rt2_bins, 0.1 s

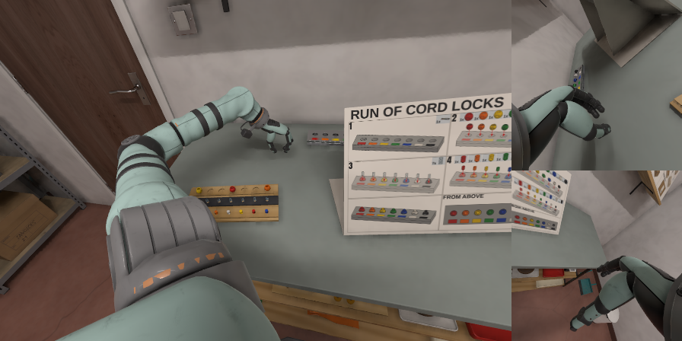R 428 -185 278, 0 0 -100, 100 0 0, 81, tips 13 -10 103, 18 89 104, 3 90 105. L 391 570 66, 1 1 -100, -93 36 0, 20, tips 13 -23 104, 21 -56 106, 6 -55 105. Base. Head 62 39. Camera 108 77 514, 26 68 -68, 88 -46 -13

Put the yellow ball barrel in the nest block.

0 128 128 128 128 128 128 0 128 128 128 128 128 128 128 128 128 108 130 128 127 127 122 189 128 128 128 128 128 128 128 128 128 128 128 128 128 128
